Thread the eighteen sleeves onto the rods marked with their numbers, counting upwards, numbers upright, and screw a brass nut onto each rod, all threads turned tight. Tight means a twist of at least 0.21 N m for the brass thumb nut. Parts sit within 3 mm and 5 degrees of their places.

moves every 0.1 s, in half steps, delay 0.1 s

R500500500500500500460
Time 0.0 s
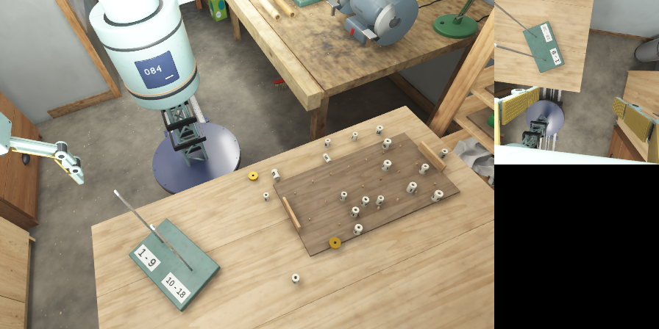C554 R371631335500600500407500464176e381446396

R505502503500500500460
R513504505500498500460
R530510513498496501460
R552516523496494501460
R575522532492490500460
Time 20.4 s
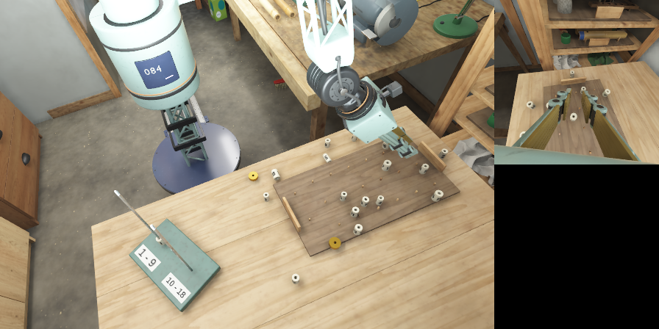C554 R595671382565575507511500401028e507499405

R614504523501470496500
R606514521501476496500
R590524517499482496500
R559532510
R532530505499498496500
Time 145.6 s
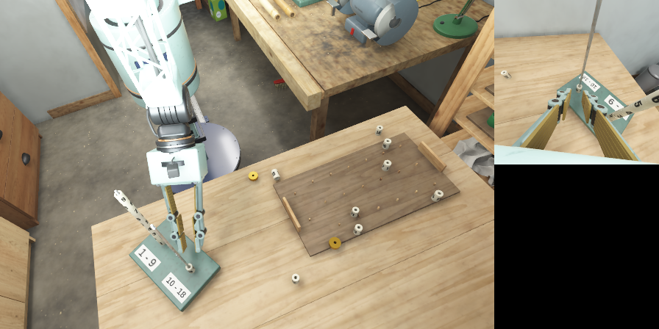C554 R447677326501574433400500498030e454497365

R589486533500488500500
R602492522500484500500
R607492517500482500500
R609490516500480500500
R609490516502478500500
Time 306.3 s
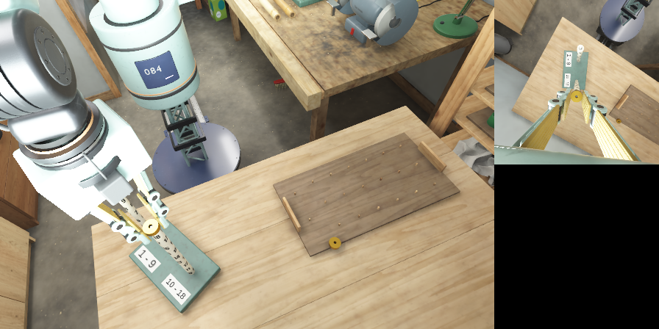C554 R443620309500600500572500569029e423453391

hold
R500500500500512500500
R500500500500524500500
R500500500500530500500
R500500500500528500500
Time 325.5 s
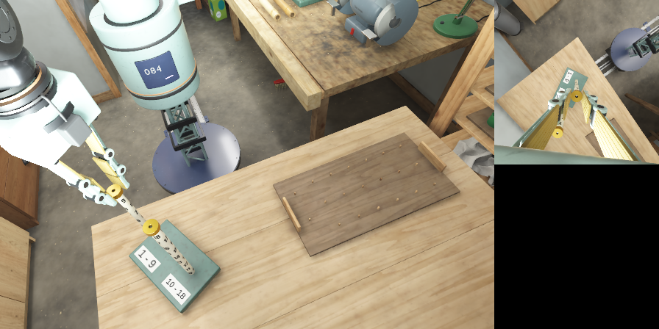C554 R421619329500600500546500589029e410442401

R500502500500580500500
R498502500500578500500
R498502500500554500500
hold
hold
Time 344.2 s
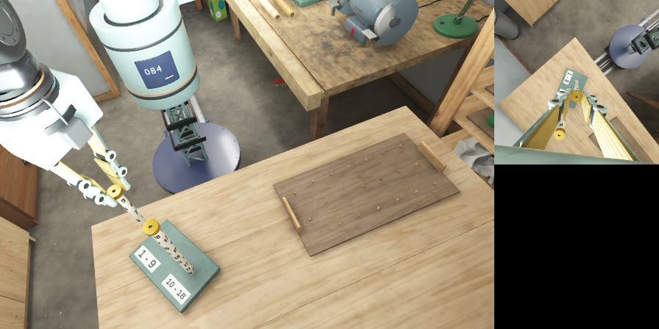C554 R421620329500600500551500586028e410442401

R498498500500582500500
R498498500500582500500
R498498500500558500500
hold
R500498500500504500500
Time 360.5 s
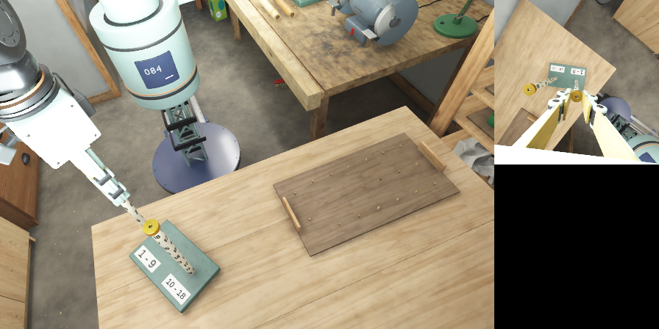C554 R421620329500600500435500576028e410443401

R498500500500580500500
R498500500500582500500
R500500500500582500500
R500500500500580500500
R500500500500574500500
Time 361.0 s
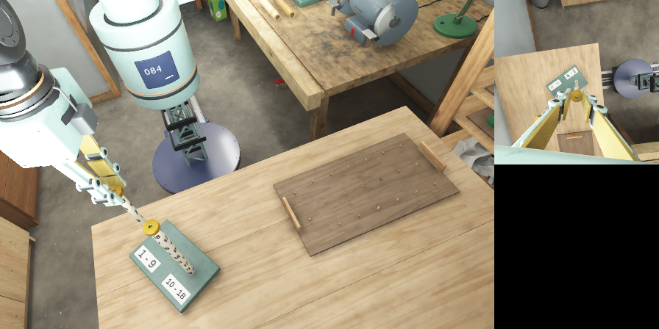C554 R421620329500600500499500600028e410443401

R498500500500554500500
R498500500500534500500
R498500500500526500500
R500500500500524500500
R500500500500524500500
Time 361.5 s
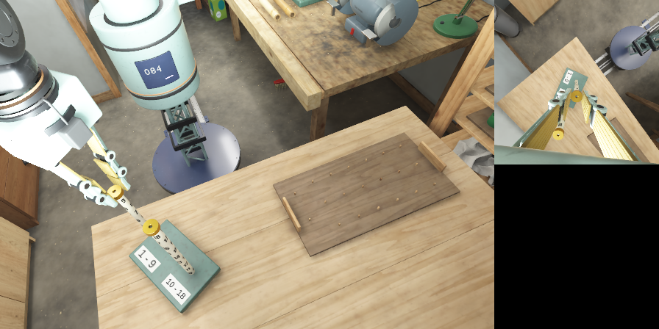C554 R420620329500600500546500589028e410443401

R500500500500522500500
R500500500500524500500
R500500500500524500500
R500500500500524500500
R500500500500524500500
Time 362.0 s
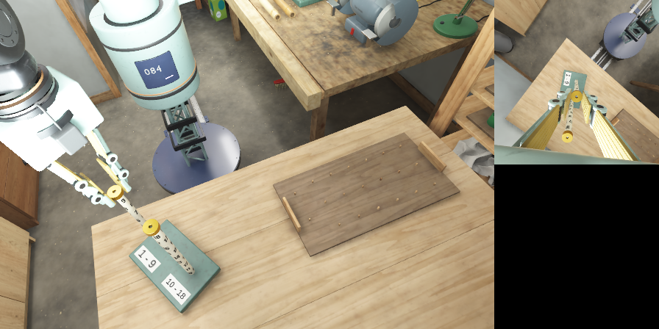C554 R420620329500600500564500577028e410443401

R498500500500524500500
R498500500500526500500
R498500500500526500500
R500500500500526502500
R500500500500524502500
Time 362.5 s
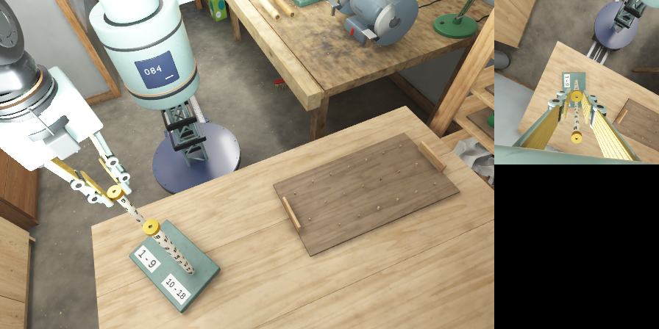C554 R421620329501600500579499562028e410443401

R498500500500524500500
hold
R498498500500508500500
R500498500500502502500
hold
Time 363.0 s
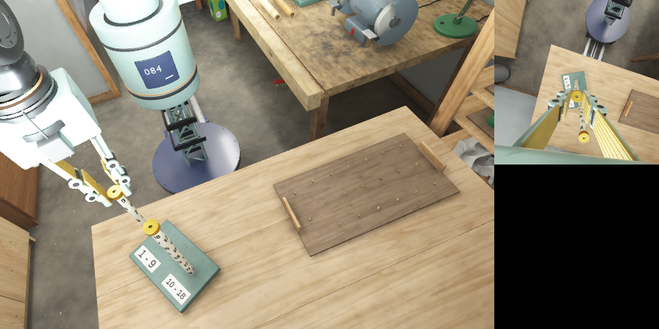C554 R421620329500600500586500551028e410443401

hold
R498498500500512500500
R498498500500524500500
R500498500500530500500
R500498500500528502500
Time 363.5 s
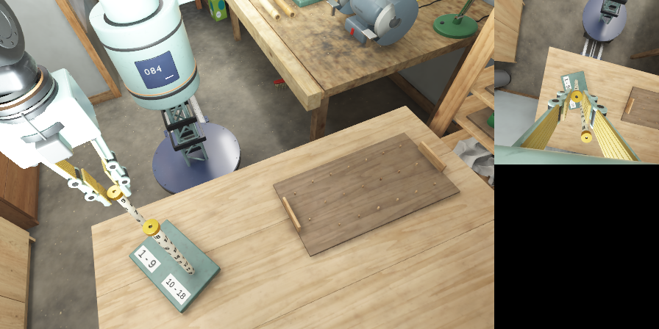C554 R420620329501600500590499544029e410443401

R500498498500516500500
R500498500500506500500
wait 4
R500496498
hold
hold
R500496500500500500515
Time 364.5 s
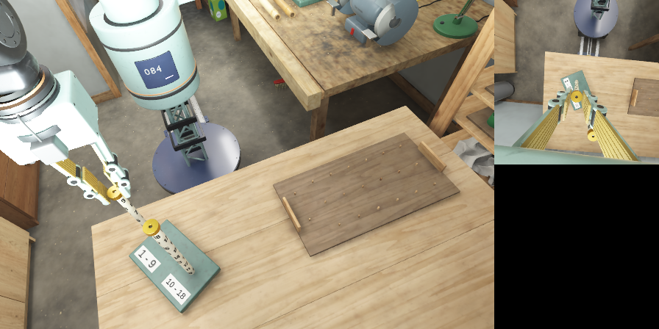C554 R420620329500600500595500532028e410443401

hold
hold
hold
R500498500
hold
hold
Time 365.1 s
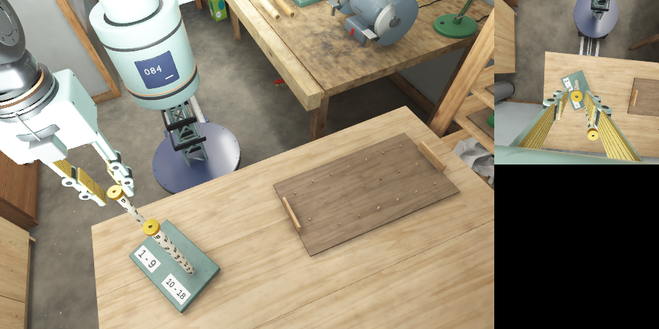C554 R421620329500600500595500532044e410442401

hold
hold
hold
R500502500
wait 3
R500500500500500500496
hold
R500500500500482500500
R500500500500450500500
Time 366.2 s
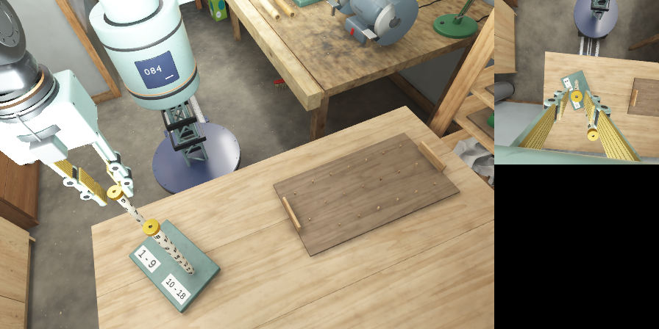C554 R420620329500600500594500533040e410443401

R500500500500428500500
R500500500500422500500
R500500500500420500500
R500500500500420500500
R500500500500422500500
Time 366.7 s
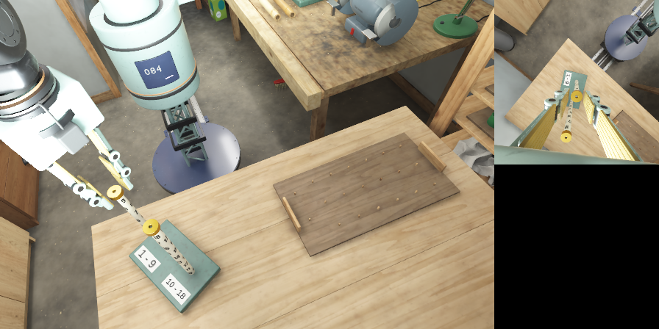C554 R421620329500600500545500589040e410443401

R500500500500442500500
R500500500500474500500
hold
hold
R500500500500500498460
hold
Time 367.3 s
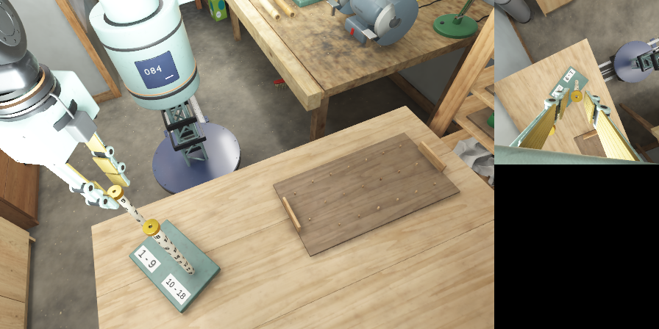C554 R421620329500600500520500598040e410442401

hold
R500500500
R500500500500504500500
R500500500500518502500
R500500500500532502500
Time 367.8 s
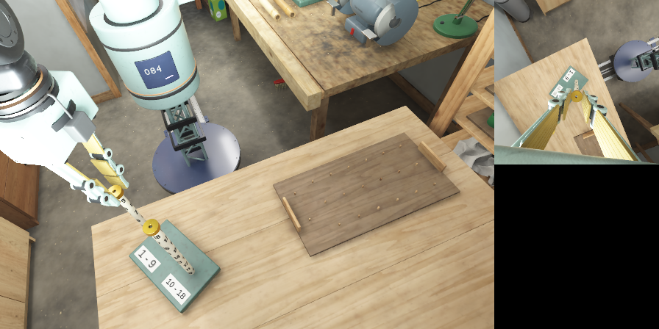C554 R420620329500600500521500598029e410443401

R500500500500538500500
R500498500500536498500
R500498500500538498500
R500500500500492500500
hold
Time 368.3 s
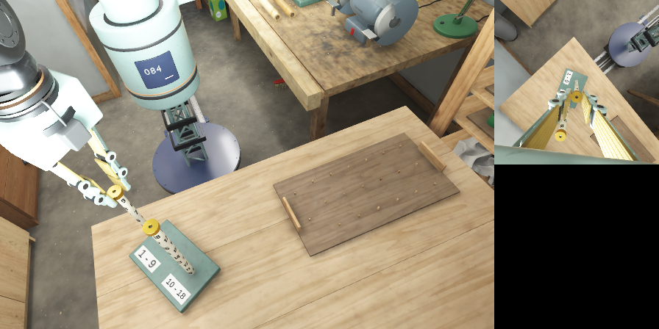C554 R420620329500600500550500586029e410443401

hold
hold
hold
R500500500500512500500
R500500500500524500500
R500500500500530500500
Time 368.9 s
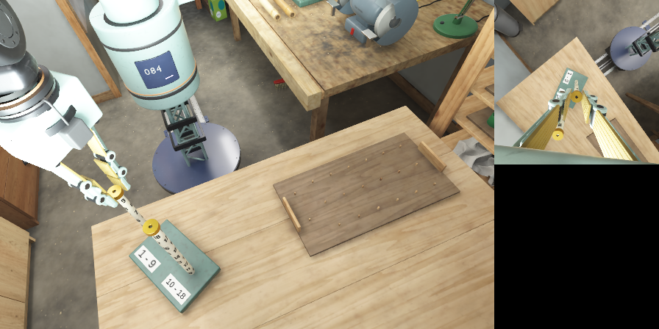C554 R420620329500600500543500590028e410443401

R500498500500528500500
R500498500500518500500
hold
hold
hold
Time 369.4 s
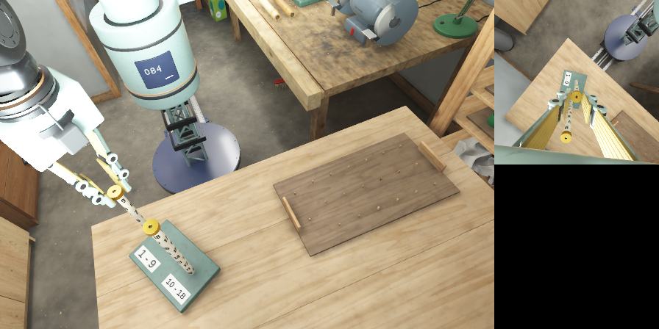C554 R420620329500600500558500581029e410443401

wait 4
R500496500500500500511
hold
hold
hold
R500502500500482500500
R500502500500450500500
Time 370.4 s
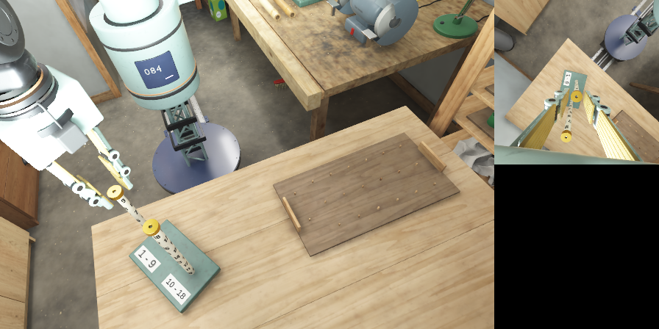C554 R420620329500600500557500582040e410442401

R500500500500428500500
R500500500500422500500
R500500500500420500500
R500500500500420500500
R500500500500422500500
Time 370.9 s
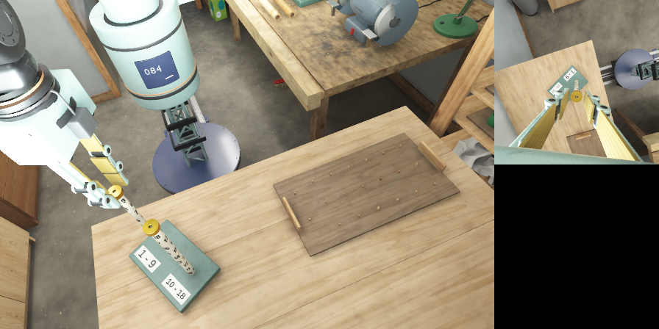C554 R420620329500600500499500600040e410442401

R500500500500442500500
R500500500500474500500
hold
hold
hold
hold
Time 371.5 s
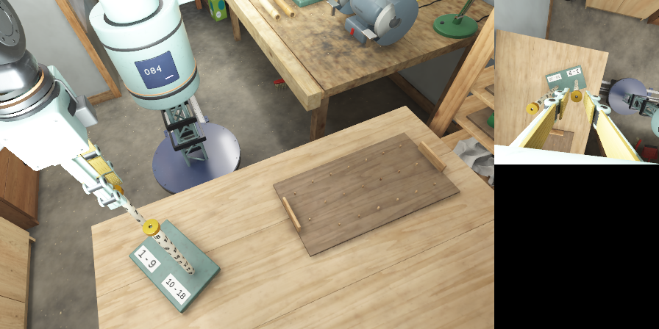C554 R420620329500600500459500591040e410442401

hold
R500502500
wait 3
R500500500500500500460
hold
hold
